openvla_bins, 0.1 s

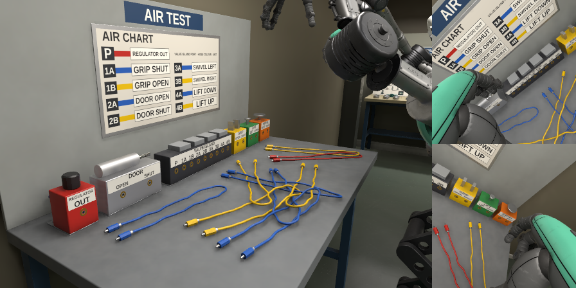R 444 -306 1156, -1 97 25, -70 -19 69, 51, tips 15 -1 125, 15 86 122, 6 44 75, -10 40 66, -22 39 60. L 194 -313 823, 0 96 26, 78 16 -60, 96, tips 15 12 123, 21 -106 124, 4 -106 125, -13 -107 122, -28 -104 102. Base. Camera 404, 0 -96 -27

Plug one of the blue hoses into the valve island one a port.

126 139 132 126 140 133 102 128 131 124 129 124 125 128 128 128 128 128 128 128 128 128 128 128 128 128 128 128 255 128 128 128 128 128 128 128 128 128 128 128 128 128 128 128 128 128 128
